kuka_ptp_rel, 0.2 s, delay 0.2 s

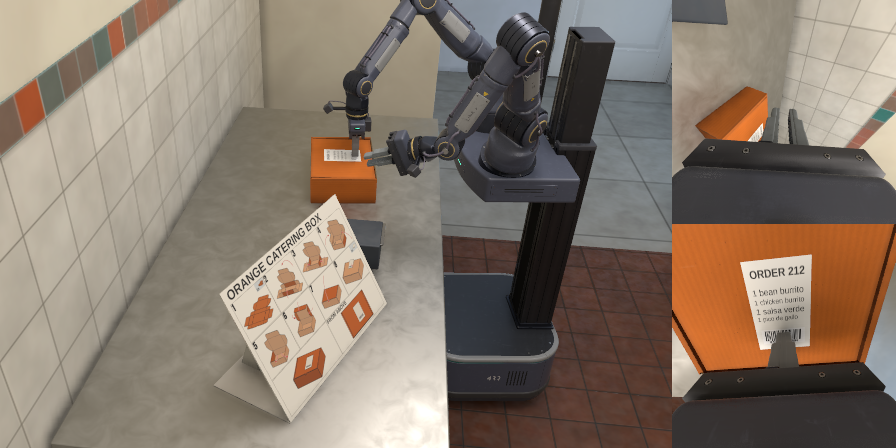R joints -26 55 -5 87 -20 47 37, 492 -10 95, 0 0 -100, 1 -100 0, 0. L joints 40 19 10 135 -57 -42 100, 466 261 214, 86 -33 -38, 41 0 91, 12. Torso joints 557. Base. Camera 592 1837 1046, -2 -83 -55, -100 1 2

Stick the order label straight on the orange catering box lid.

R: PTP_REL {A1 -0.38, A2 -1.34, A3 0.13, A4 0.06, A5 0.19, A6 1.28, A7 -0.10}
L: PTP_REL {A1 0.01, A2 -0.01, A3 0.00, A4 0.05, A5 0.02, A6 -0.03, A7 -0.01}
